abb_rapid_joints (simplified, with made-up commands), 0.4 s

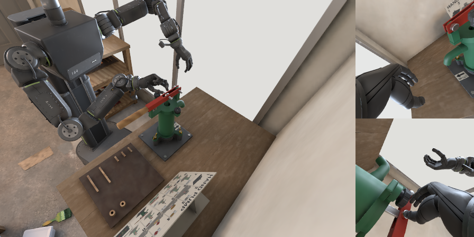R joints 42 14 -63 115 -33 -55 -20, 546 63 328, 98 -21 4, 20 96 17, 17, tips 13 24 105, 20 54 105, 5 54 106, -8 34 55, -18 33 50. L joints 128 65 -124 116 75 -60 54, 523 280 310, 0 0 -100, -100 0 0, 35, tips 12 -16 105, 18 -63 105, 3 -63 105, -10 -63 102, -23 -64 91. Torso joints 748. Base. Camera 855 -434 839, -26 58 -77, 87 49 7
T_ROB_R: MoveAbsJ [41.5,14.0,-62.9,115.3,-32.7,-55.1,-19.6], v10, fine, tool0;
T_ROB_R: g_MoveTo 16.8;
T_ROB_R: Set_thumb [12.6,24.5,104.6];
T_ROB_R: Set_index [20.0,53.8,105.0];
T_ROB_R: Set_middle [5.2,54.0,105.5];
T_ROB_R: Set_ring [-8.4,33.9,55.1];
T_ROB_R: Set_little [-17.8,32.6,49.7];
T_ROB_L: MoveAbsJ [127.8,65.1,-123.8,115.7,74.7,-60.4,54.4], v10, fine, tool0;
T_ROB_L: g_MoveTo 34.7;
T_ROB_L: Set_thumb [12.1,-15.5,104.5];
T_ROB_L: Set_index [17.9,-62.8,105.1];
T_ROB_L: Set_middle [3.4,-62.7,104.9];
T_ROB_L: Set_ring [-10.3,-62.9,102.1];
T_ROB_L: Set_little [-22.5,-64.2,91.2];
Set_torso [747.8];
Set_base [0.0,0.0,0.0];

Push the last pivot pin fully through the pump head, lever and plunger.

T_ROB_R: MoveAbsJ [39.9,12.6,-65.8,120.5,-35.0,-61.0,-21.5], v80, fine, tool0;
T_ROB_R: g_MoveTo 17.1;
T_ROB_R: Set_thumb [12.6,24.2,104.6];
T_ROB_R: Set_index [20.0,53.9,105.0];
T_ROB_R: Set_middle [5.2,54.5,105.4];
T_ROB_R: Set_ring [-8.4,33.9,54.5];
T_ROB_R: Set_little [-17.7,33.0,50.0];
T_ROB_L: MoveAbsJ [127.8,65.2,-123.7,115.8,74.7,-60.4,54.4], v10, fine, tool0;
T_ROB_L: g_MoveTo 35.1;
T_ROB_L: Set_thumb [12.3,-15.8,104.1];
T_ROB_L: Set_index [17.9,-62.5,105.6];
T_ROB_L: Set_middle [2.9,-62.7,104.9];
T_ROB_L: Set_ring [-10.2,-62.6,101.3];
T_ROB_L: Set_little [-22.6,-64.4,91.2];
Set_base [0.3,0.1,0.0];
